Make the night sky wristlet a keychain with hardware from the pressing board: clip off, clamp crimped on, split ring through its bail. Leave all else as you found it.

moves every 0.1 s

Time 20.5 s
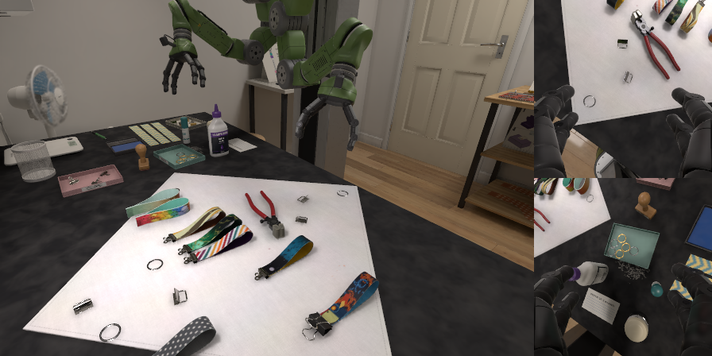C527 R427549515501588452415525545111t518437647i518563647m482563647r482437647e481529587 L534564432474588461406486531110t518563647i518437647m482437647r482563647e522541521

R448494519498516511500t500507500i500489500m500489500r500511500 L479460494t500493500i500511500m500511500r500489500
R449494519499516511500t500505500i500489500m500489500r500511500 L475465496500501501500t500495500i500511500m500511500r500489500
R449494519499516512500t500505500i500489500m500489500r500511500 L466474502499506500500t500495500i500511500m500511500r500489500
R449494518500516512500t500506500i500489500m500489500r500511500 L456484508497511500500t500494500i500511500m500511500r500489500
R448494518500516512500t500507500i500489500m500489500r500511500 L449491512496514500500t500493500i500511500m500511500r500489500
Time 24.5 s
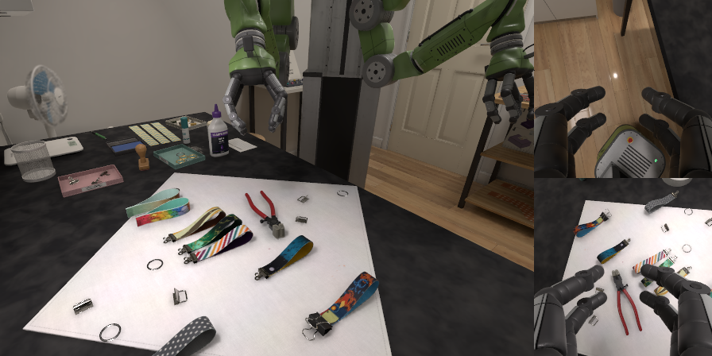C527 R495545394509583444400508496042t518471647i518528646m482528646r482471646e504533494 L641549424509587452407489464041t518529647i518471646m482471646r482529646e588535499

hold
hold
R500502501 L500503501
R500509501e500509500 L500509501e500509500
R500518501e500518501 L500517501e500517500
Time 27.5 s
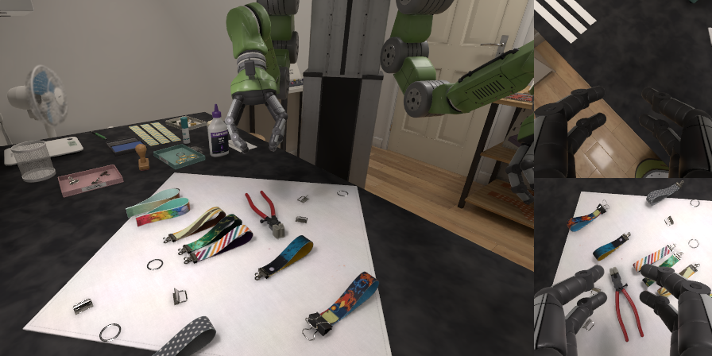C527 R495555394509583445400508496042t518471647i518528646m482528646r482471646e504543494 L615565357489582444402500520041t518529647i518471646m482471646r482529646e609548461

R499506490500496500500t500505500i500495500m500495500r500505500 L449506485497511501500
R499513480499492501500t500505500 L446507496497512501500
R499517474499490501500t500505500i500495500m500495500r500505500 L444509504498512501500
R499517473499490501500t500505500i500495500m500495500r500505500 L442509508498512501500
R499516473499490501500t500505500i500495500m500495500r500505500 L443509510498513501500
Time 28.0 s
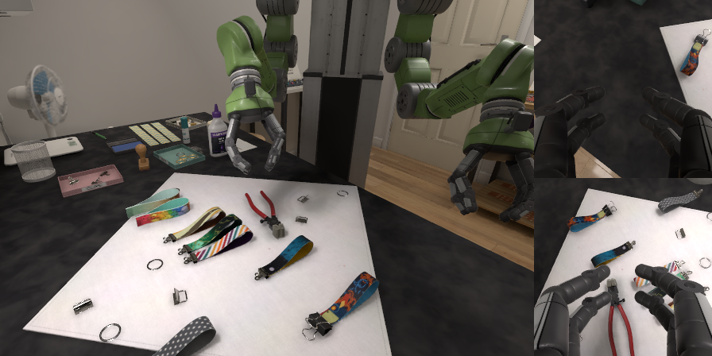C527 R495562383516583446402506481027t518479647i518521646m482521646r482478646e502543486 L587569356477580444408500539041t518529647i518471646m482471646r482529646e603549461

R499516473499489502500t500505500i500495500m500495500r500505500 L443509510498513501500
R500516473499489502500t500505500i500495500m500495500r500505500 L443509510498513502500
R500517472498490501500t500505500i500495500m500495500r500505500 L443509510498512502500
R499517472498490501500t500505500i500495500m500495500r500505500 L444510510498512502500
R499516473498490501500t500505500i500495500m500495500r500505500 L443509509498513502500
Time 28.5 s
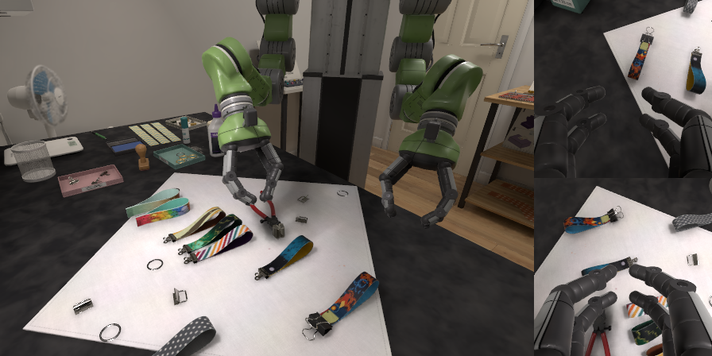C527 R495571368524583449407504463012t518487647i518514647m482514647r482485646e498542473 L557574360464577448419500558041t518529647i518471646m482471646r482529646e598551464

R499516473498489501500t500505500i500495500m500495500r500505500 L443509509499513502500
R499517473498489501500t500505500i500495500m500495500r500505500 L444509509499512502500
R499517472498490501500t500505500i500495500m500495500r500505500 L444508509498512502500
R500516472498490501500t500505500i500495500m500495500r500505500 L443509510498513502500
R500516473498490502500t500504500i500495500m500495500r500505500 L443509510499513502500
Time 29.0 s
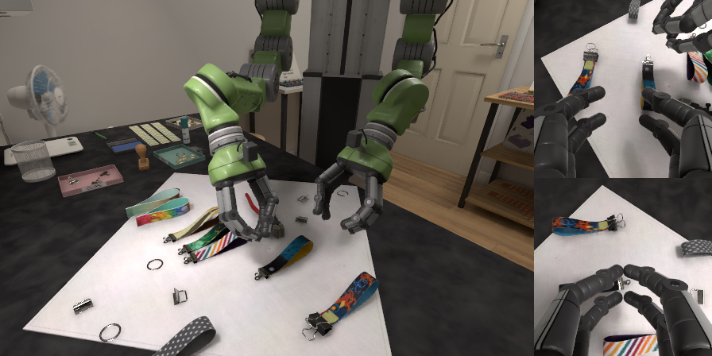C527 R495581354532582453416502446000t518494647i518508647m482507647r482492647e495537460 L527579365451575456433500574041t518529647i518471646m482471646r482529646e592551461

R500515475498490502500t500501500i500499500m500499500r500501500 L447508509499512502500
R500509484499494501500t500507497i500489496m500490496r500510496 L466504506
Rt500505498i500493497m500494497r500506497 L488501503499503501500
L500499502500501501500
Rr500505498
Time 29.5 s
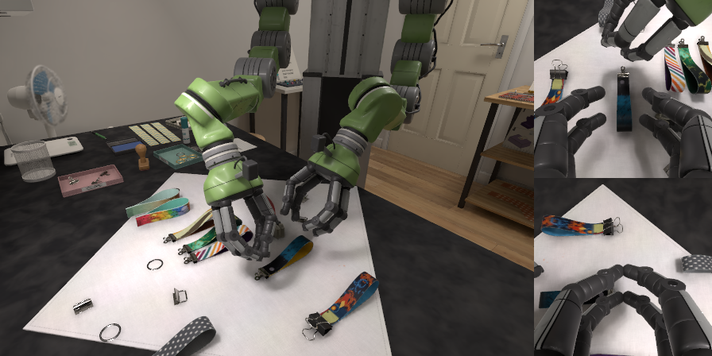C527 R495584348534582454420500440000t518495647i518507647m482506646r482494646e493532452 L516581367446574460440500580041t518529647i518471646m482471646r482529646e587550458

hold
Rt500504498
Ri500495497r500505498
R501504500500499500500t500503498 L500504500500499500500
R501511500500498500500r500504498 L500512502500498500500
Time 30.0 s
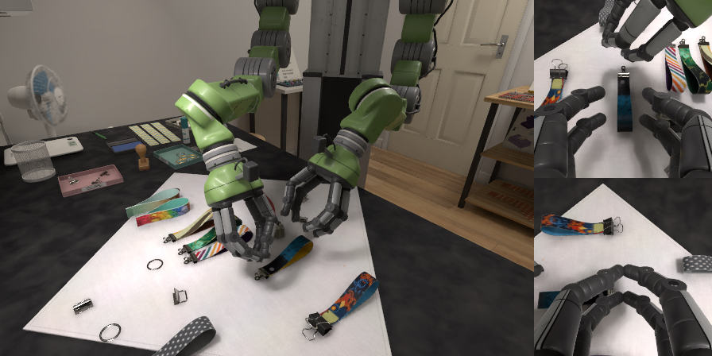C527 R495585348535582455420500440000t518495646i518507646m482506646r482493646e493532452 L516582366447574460439500580041t518529647i518471646m482471646r482529646e587550458

R501516501500497500500i500495498m500496498 L499520503500497500500
R501518501499497500500 L499522503500497500500
R501515501499498500500 L499522502
R500510501 L500522501499499500500
R500504501 L500518502t500494500i500505500m500505500r500495500
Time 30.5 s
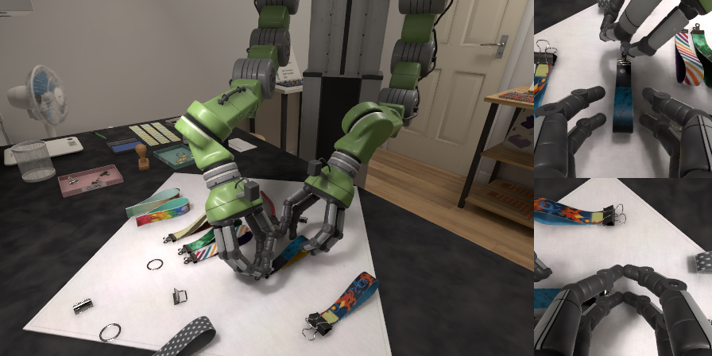C527 R495593348536582455422500437000t518495646i518507646m482506646r482493646e492533450 L515594367448574458437500577041t518529647i518471646m482471646r482529646e588553460

R500502501 Lt500488500i500511500m500511500r500489500
R501502501 L501501501t500488500i500511500m500511500r500489500
R501502501 Lt500495500
R501503501 Lt500493497i500509497m500509497r500491497
R500504501t500502498i500496498m500496498 L500499501t500497500i500501500m500501500r500499500
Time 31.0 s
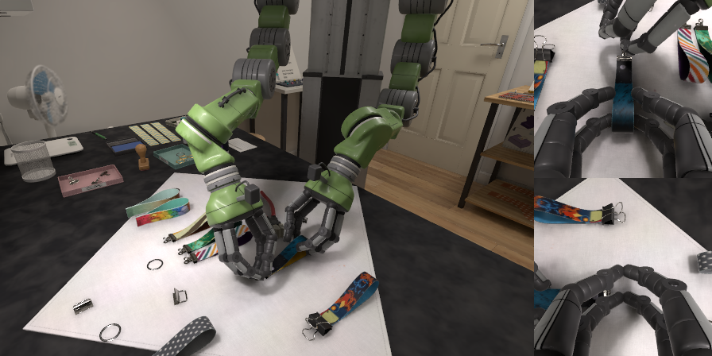C527 R495594347536582455422500437000t518495646i518507646m482506646r482494646e492533450 L515595367448574457437500577014t518515645i518485645m482485645r482515645e588554460

R500506502 Lt500498500i500502500m500502500r500498500
R500507502m500496498r500503499 Lt500492497i500512496m500513496r500487496
R501507502t500503499 Lt500500501i500500501m500500501r500500501
R501507502r500502499 Lt500497499i500504499m500504499r500496499
R501508503m500496498 Lt500492497i500511496m500510496r500490496
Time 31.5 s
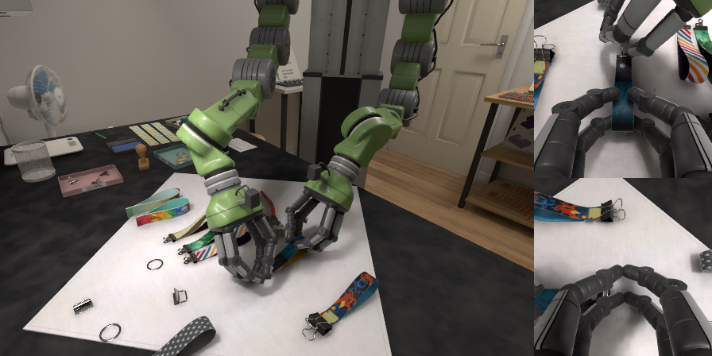C527 R495596347536582455422500437000t518494646i518507646m482507646r482495645e492533450 L515595367448574457437500577007t518512646i518489645m482489645r482511645e588554460

R500508503 Lt500502501i500497502m500497502r500503502
R500508503
R501509503501499500500 Lm500493503r500507503
R501510503t500502499 L502500502
Rm500497499r500500501 L506500505i500499500
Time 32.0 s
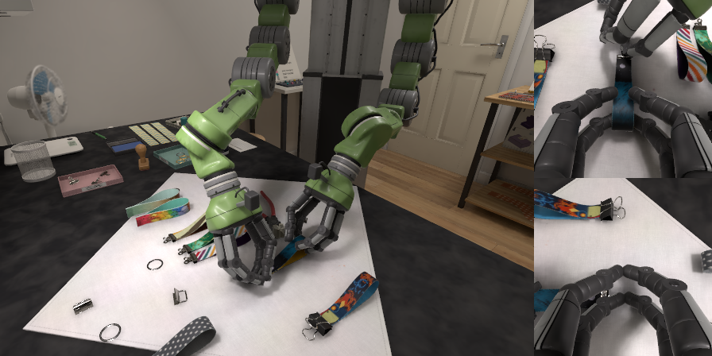C527 R495596347536582455423499436000t518494646i518507646m482507646r482496644e492532449 L515595368448574457437500577011t518513647i518486647m482487647r482513647e588554460

L509500507
Rr500499501 L510500508
L512501506
Rm500498499 L515500501
Rr500499501 L516500497
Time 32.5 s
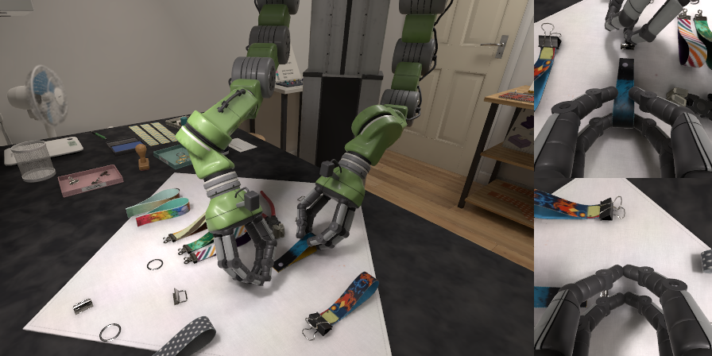C527 R495597347536582455423499436000t518494646i518507646m482507645r482495643e491532449 L522595370448574457437500577011t518514647i518486647m482486647r482514647e591555464

L517500496
Rm500498500r500498501 L513500498
Rm500499500 L507500499
hold
L500500500
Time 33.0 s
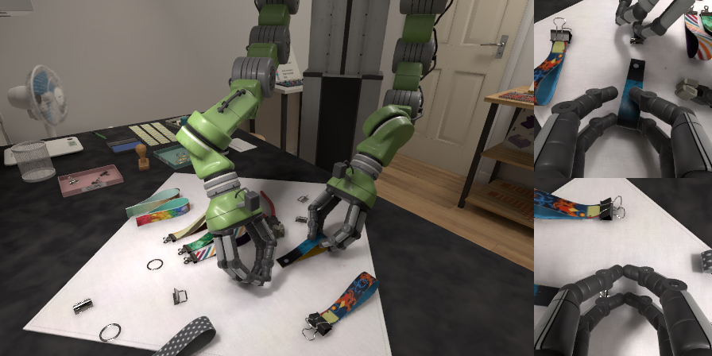C527 R495597347536582455423499436000t518494646i518507646m482507645r482495643e491532449 L526595369448574457437500577011t518514647i518486647m482486647r482514647e593555465

Rr500498502
hold
hold
R501505504r500497502 Lt500505500i500495500m500495500r500505500
R501501504m500500499 Lt500511500i500489500m500489500r500511500
R501497503m500499500 Lt500513500i500487500m500486500r500514500
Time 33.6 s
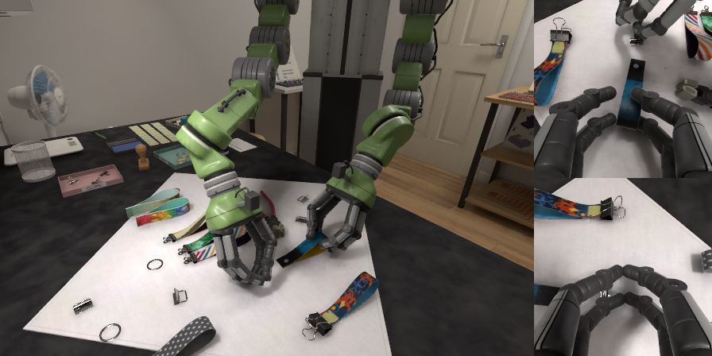C527 R495596347536582456423500436000t518494646i518507646m482508645r482495643e492532449 L526595369448574457437500577020t518518647i518482647m482482647r482518647e593555465

R501493503 Lt500510500i500490500
R502492503 Lm500494500r500506500
R502490502r500497501
R501477500r500499500
R500466501m500498500r500502500
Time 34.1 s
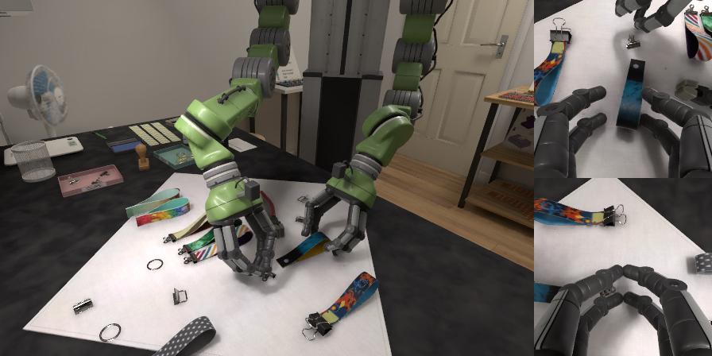C527 R496592348536582456423500436000t518494646i518507646m482507645r482492644e492532450 L526595369448574457437500577039t518528647i518473647m482472647r482528647e593555465

R497462504m500497500
R494464509500501500500r500503500 L500496501
R486469517499509500500m500497499 L500483501
R478476527499517499500 L500468501
R472481535499521499500 L499462503
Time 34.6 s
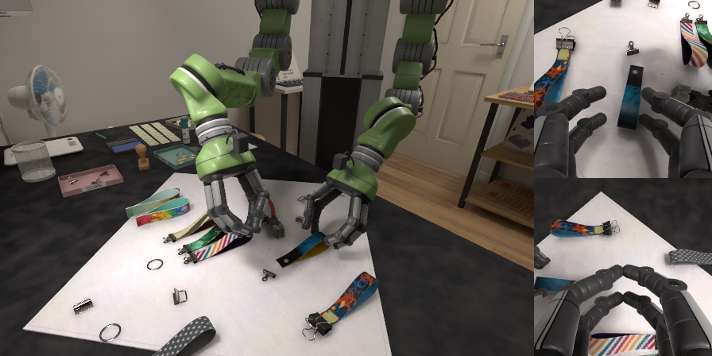C527 R491575352532582452418499443000t518494646i518507646m482506646r482493645e492534458 L526591369448574457437500577040t518528647i518472647m482472647r482528647e593554465

R469482538499522499500r500503499 L497466506502498498500t500497500i500503500m500503500r500497500
R467484538499523499500 L491478511510488490500t500495498i500507498m500507498r500493498
R467485537499522499500m500497499e502515531 L487491515520478482500t500498500i500502500m500502500r500498500
R466485537499522499500 L483500519526472479500t500495499i500507498m500507498r500493498
R466485538499522500500e501507516 L482505521528470480500t500501501i500498501m500499501r500501501e453462464
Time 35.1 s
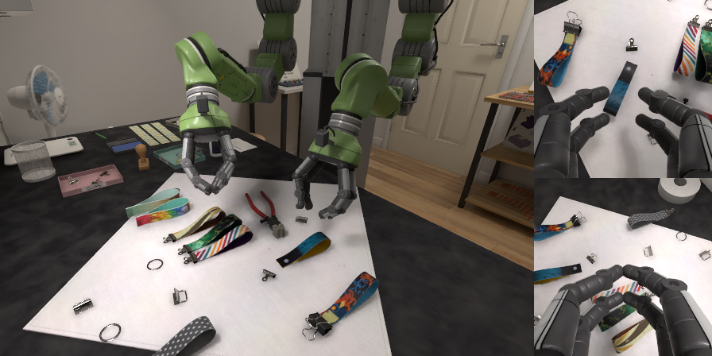C527 R475566370513580441402500478000t518494646i518507646m482506646r482493645e494542477 L523580374469588464422498563032t518525646i518476646m482476646r482524646e582543457

R467485538499523500500e505505527 L482507522530470482500e471479478
R470485536499522500500 L484507520530472486500m500497501r500503501
R481490524499514500500 L491511513521482491500
Rr500503499 L497515506
L502522502
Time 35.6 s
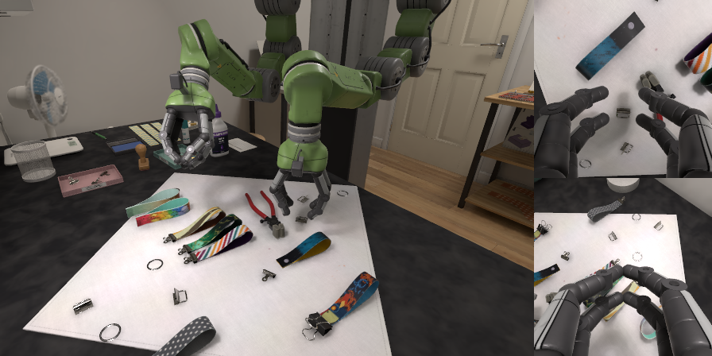C527 R460560385494578438401500510000t518494646i518507646m482506646r482493645e495543487 L516587384501600500403501524034t518525647i518475647m482475647r482525647e567531443

L501519500
R501499501 L501512501
hold
L501500501
Rm500496499
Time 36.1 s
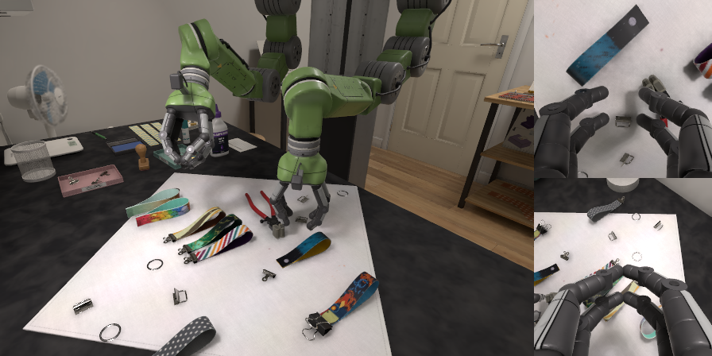C527 R460560385494579438401500510000t518494646i518507646m482506646r482493645e495543487 L516592384500600500403500525034t518525647i518475647m482475647r482525647e567534443

hold
Rr500504499
hold
Rr500504499
hold
R502499502 L501499502
Ri500497499
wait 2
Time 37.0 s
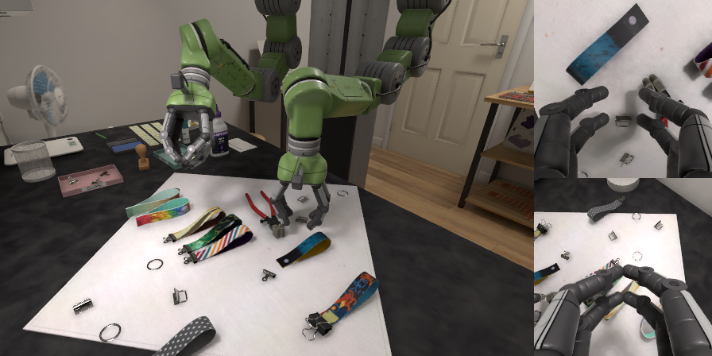C527 R460560386494579438401500510000t518494646i518507646m482506646r482493646e495543487 L516592384500600500403500525034t518525647i518475647m482475647r482525647e567534443

L502502504500501500500
L502505508500502500500
L502507511500503500500
L503510513
L502510509500502500500
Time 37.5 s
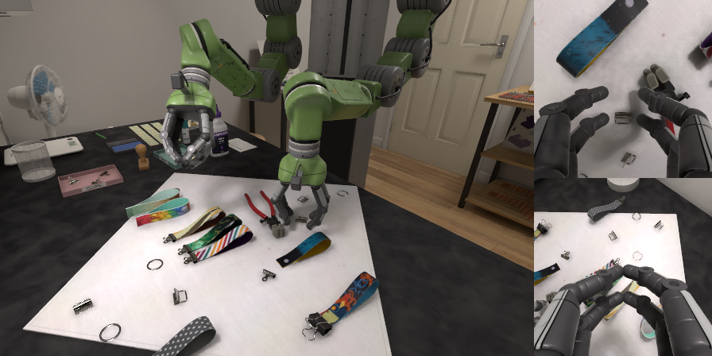C527 R460560386494579438401500510000t518494646i518507646m482506646r482493646e495543487 L517595389500600500404500528033t518525647i518475647m482475647r482525647e568536446

L502512506
L502510504
L502506504
hold
L501500502
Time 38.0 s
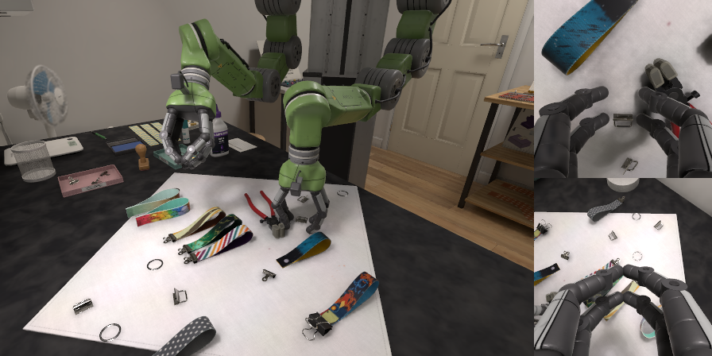C527 R460560385494579438401500510000t518494646i518507646m482506646r482493646e495543487 L517599390500600500404500529034t518525647i518475647m482475647r482525646e569538448

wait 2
Lt500495500i500505500m500505500r500495500
hold
Lt500495500i500505500m500505500
Lt500495500i500505500m500505500r500495500
Ri500496498 Lt500498499i500503499m500502499r500498499
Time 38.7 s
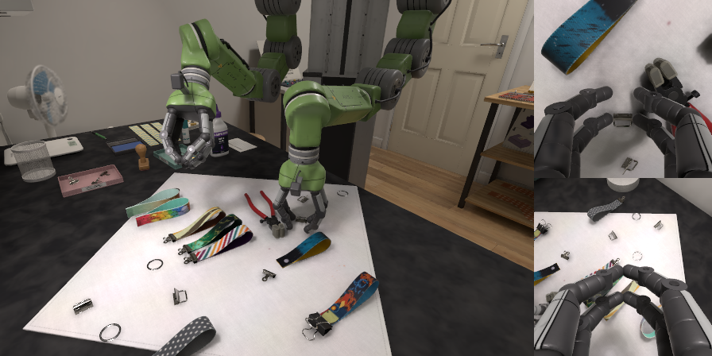C527 R460560386494579438401500510000t518494646i518507646m482506646r482493646e495543487 L517599390500600500404500529021t518518647i518481647m482480647r482520647e569538448

Lm500502499
hold
hold
Li500499500r500498500
hold
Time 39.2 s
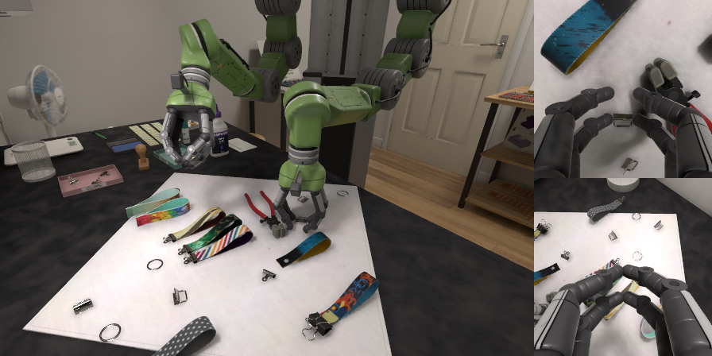C527 R460560386494579438401500510000t518494646i518507646m482506646r482493646e495543487 L517599390500600500404500529020t518518646i518482646m482480646r482520646e569538448

Rm500497498
hold
Rr500503499
hold
Ri500497499
hold
hold
hold
hold
hold
hold
hold
hold
hold
hold
hold
hold
Rm500496499
hold
hold
hold
Rm500496498
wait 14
Ri500496499
hold
hold
Rt500503499i500496498
hold
hold
hold
hold
hold
Rt500502499
hold
hold
L501498501
L501496501
L501492500
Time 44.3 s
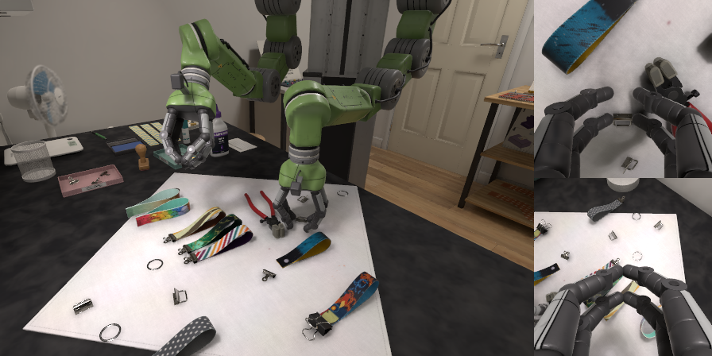C527 R460560385494579438401500510000t518494646i518507646m482506646r482493646e495543487 L517598390500600500404500529021t518518646i518481646m482480646r482520646e569538448

L501488500
L501485501
L501484501
L501488501
Ri500497499 L501493501
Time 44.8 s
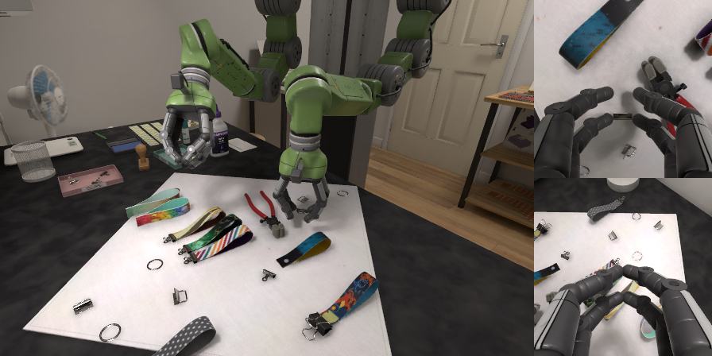C527 R460560386494579438401500510000t518494646i518507646m482506646r482493646e495543487 L517592390500600500404500528021t518518646i518481646m482480646r482520646e569536448

L501498501
hold
hold
hold
Rm500497499
hold
hold
Rm500497498
hold
hold
hold
hold
hold
hold
Rm500496499
hold
hold
hold
Ri500496498
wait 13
Ri500497499
hold
hold
hold
hold
Re500501499 L495496501502510512500e510497501
R504501502500499500500 L490493501503520524500
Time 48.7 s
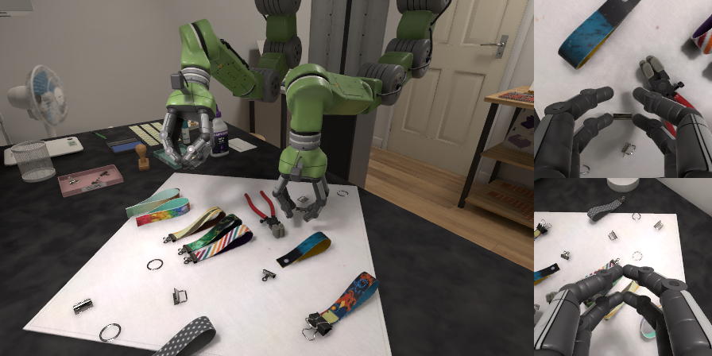C527 R460560386494579438401500510000t518494646i518507646m482506646r482493646e495544487 L517591390499600500404499530021t518518646i518481646m482480646r482520646e570535448

R518511511501494500500 L489491499500524531500
R535524521502489500500 L490492499497523532500
R543530527502486500500 L490491498492521532500
R545531528502485500500 L490490497488519533500
R544531528502484500500 L492490495483516533500
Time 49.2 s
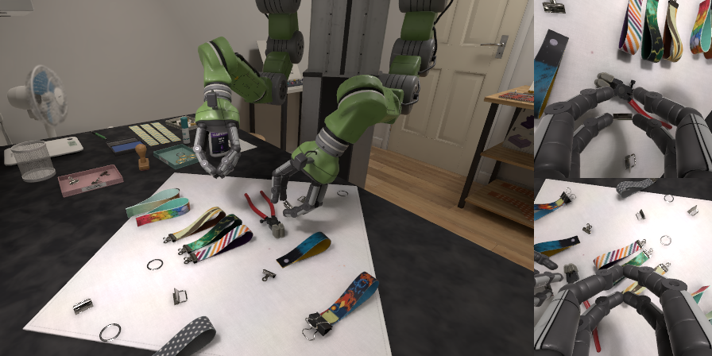C527 R476571395505580440400500492000t518494646i518507646m482506646r482493646e502549499 L509586389445583505440457568021t518518646i518481646m482480646r482520646e583544452

R544532527502484500500 L494490493479512532500
R545532527502484500500 L496490492475508530500
R542530525502485500500 L498489491472503528500
R526519517501491500500 L502488490469498525500
R510507507 L504488490469495522500
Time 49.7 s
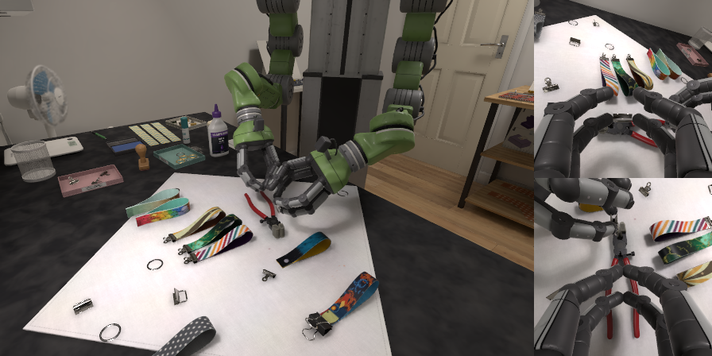C527 R496586407517582446405499469000t518494646i518507646m482506646r482493646e508552513 L506580385414549488469468589021t518518646i518481646m482480646r482520646e593555464

R501500501500499499500 L504493494479495514500
L502498498
hold
hold
hold
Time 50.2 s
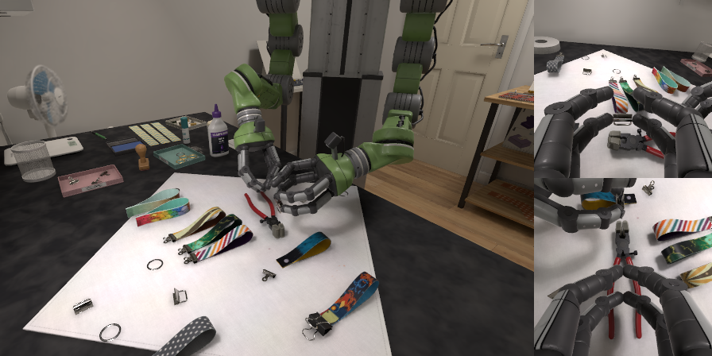C527 R497586408519582446405500467000t518494646i518507646m482506646r482493646e508552513 L507577382408530473468485594021t518518646i518481646m482480646r482520646e596558469

L500499501
hold
hold
hold
L500499501
Rt500503499
hold
hold
Ri500496498
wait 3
Rt500502499
hold
R501501501
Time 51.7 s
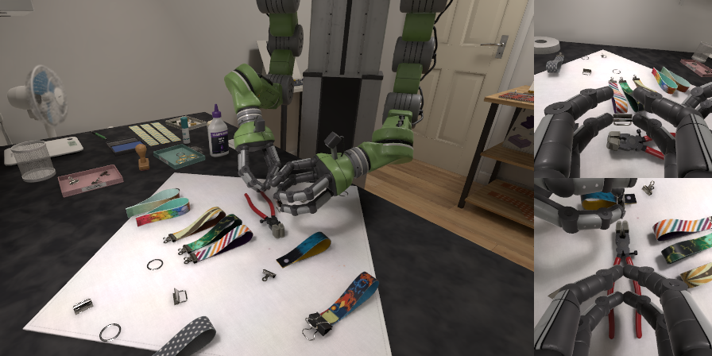C527 R497586408519582446405500467000t518494646i518507646m482506646r482493646e508552513 L506577382408530473468485593021t518518646i518481646m482480646r482520646e596558469

R500508502
R500515502
R500518503
R500516502r500504499
R500514502
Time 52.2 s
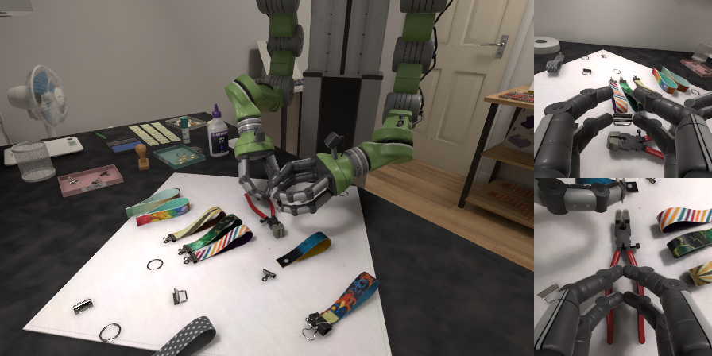C527 R497593409519582446405500467000t518494646i518507646m482506646r482493646e509553515 L506577382408530473468485593021t518518646i518481646m482480646r482520646e596558469

R500510501t500501499i500498499m500497499r500503499
R500505501t500492500i500506500m500506500r500494500
Rt500480501i500519501m500519501r500481501
Rt500475501i500525501m500525501r500475501
Rt500481500m500524500r500475501
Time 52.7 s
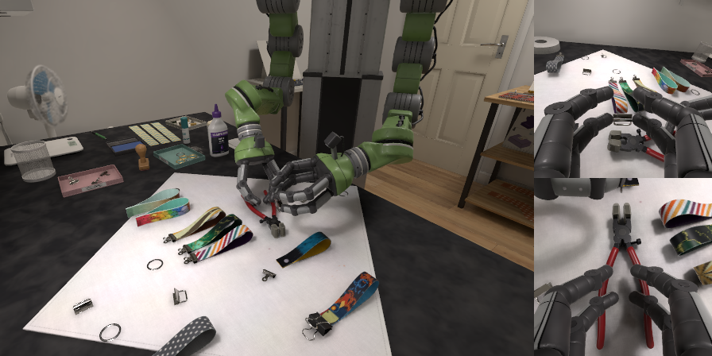C527 R497596409519582446405500467020t518481647i518517647m482515646r482486646e509554515 L506577382408530473468485593021t518518646i518481646m482480646r482520646e596558469

Rm500519500r500480500
Rt500498500i500504500m500513499r500486499
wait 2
Rm500505500r500495501
Rt500501500i500499500m500504501r500496501
Rm500503501
Rr500497502
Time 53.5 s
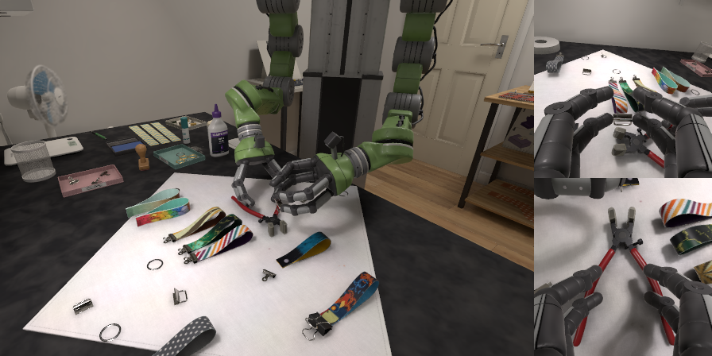C527 R497596409519582446405500467047t518469647i518531647m482534646r482466646e509554515 L506577382408530473468485593021t518518646i518481646m482480646r482520646e596558469

Rm500502501r500498502
hold
Rm500501501r500499501
hold
Rm500500501r500500501
Rr500501500
Rm500499501
Rm500499500r500501499
Rm500499500
Rr500501500
Rr500501500
R500497501m500499500
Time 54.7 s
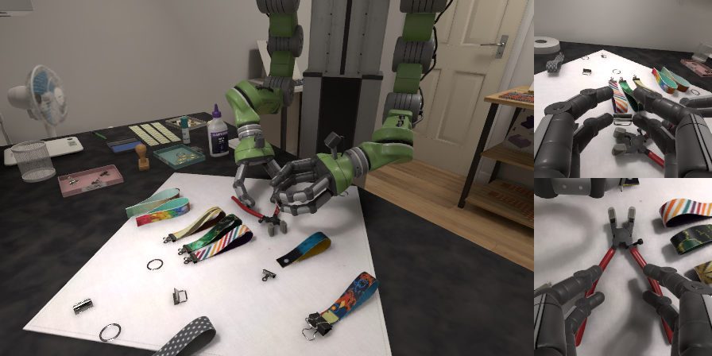C527 R497596409519582446405500467047t518469647i518531647m482532647r482468647e509554515 L506577382408530473468485593021t518518646i518481646m482480646r482520646e596558469

R500491501
R501485500
R501482500
R501483501500497502500t500497500i500503500m500503500r500497500 L500501501
R500490502500488508500t500491500i500509500m500509500r500491500 L501506501499500502500
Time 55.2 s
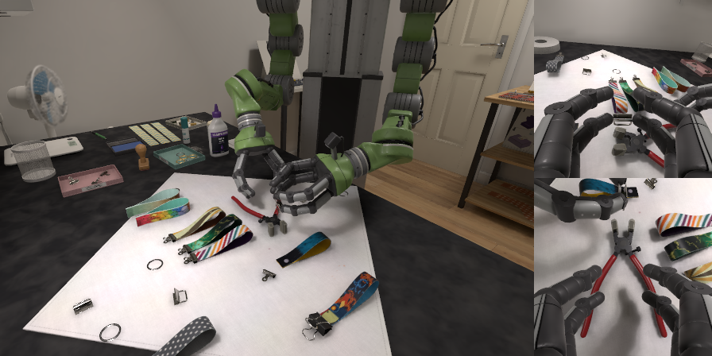C527 R497589409519582446407498465049t518468647i518532647m482532647r482467647e509552514 L506578382408530473468485594021t518518646i518481646m482480646r482520646e596558469

R500496503500479513500t500486500i500514500m500514500r500486500 L501510502499499503500
R500500503501475515500t500483500i500518500m500518500r500483500 L501512502499499503500
R501499503501474514500t500482499i500519499m500519499r500482499 L500513502499500503500
R501499503500474514500t500481499i500519499m500519499r500481499e497503489 L500512502499500503500
R500499503500474514500t500483500i500519499m500519499r500481499 L501511502499499503500
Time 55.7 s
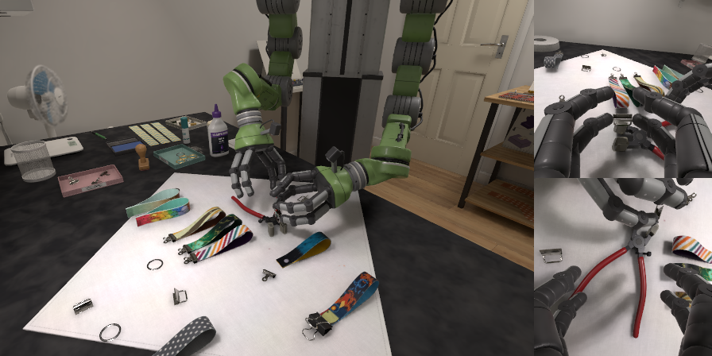C527 R497589410519587454430479431096t518444646i518555647m482555647r482445647e507553510 L506584383407525472468485594021t518518646i518481646m482480646r482520646e596560470

R500499503500474513500t500484501i500518500m500518500r500482500 L501506502
R500498503500474513500
R500500504501473513500t500495500m500505500
R500499503501473512500t500498499
R500499503501473512500
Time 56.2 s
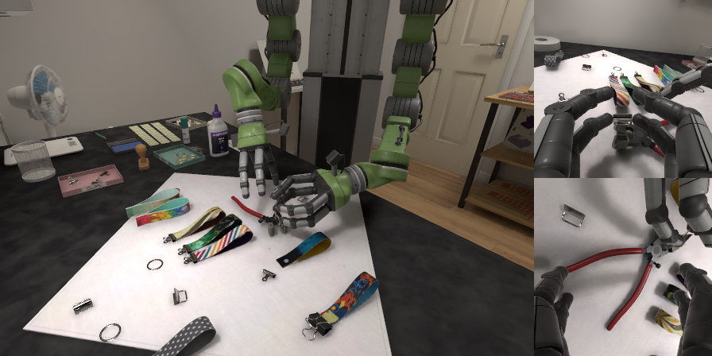C527 R496589412518592464481467407126t518427647i518573647m482573647r482427647e506553506 L507585383407524471467485593021t518518646i518481646m482480646r482520646e596561471

R500499503500473511500
R500499504500473511500
R500499504501473510500
R500499503501473510500
R499499503501472510500
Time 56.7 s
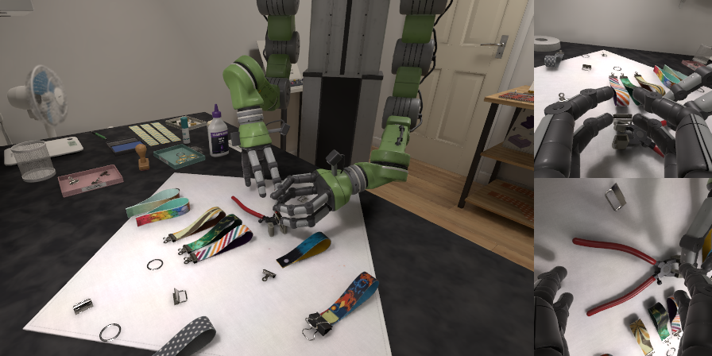C527 R496589413516595473533469411126t518427646i518573647m482573647r482427647e505553502 L507585383407524471467485593021t518518646i518481646m482480646r482520646e596561471

R499499503501472510500
R499499504501472509500
R499500504501473508500
R499499503501472508500
R500499503502472508500e499503491 Le500499499
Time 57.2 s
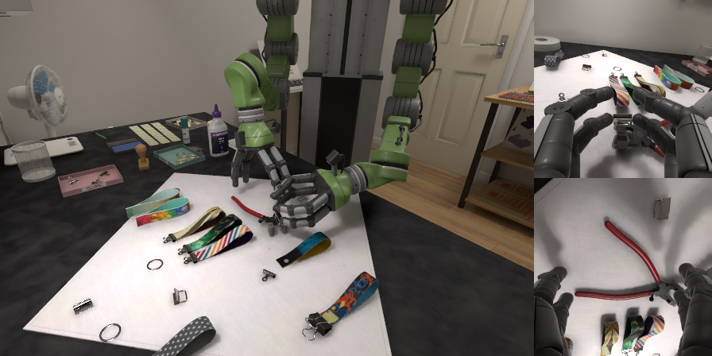C527 R495589415512598481576479439126t518427646i518573647m482573647r482427647e505552498 L507585383407524471468485593021t518518646i518481646m482480646r482520646e596561471

R499499503502472508500
R499499503502472507500
R499499504502471507500
R499499504502471507500
R498499503502472506500
